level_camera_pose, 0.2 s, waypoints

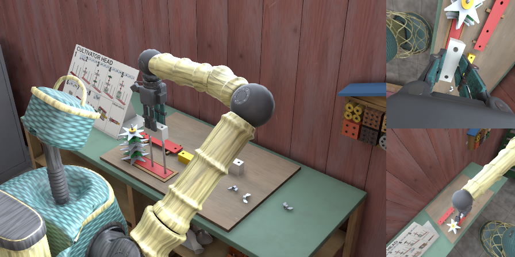R -162 965 1551, -1 100 -1, 66 2 75, 30. Camera 1194, -2 54 84, 100 3 0
R460741638499600499566502575030

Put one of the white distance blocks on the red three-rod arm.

R460743638500600500566500575019
